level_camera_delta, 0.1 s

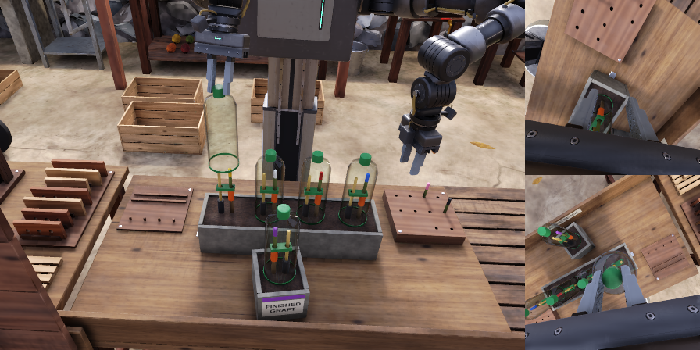R -92 421 823, -10 94 -33, -95 0 31, 26. L 391 628 821, 0 100 0, 22 1 -98, 42. Base. Camera 1689, 1 63 77, 100 -2 0

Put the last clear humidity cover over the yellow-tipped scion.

R501509500500500500490 L500500500 B500500500
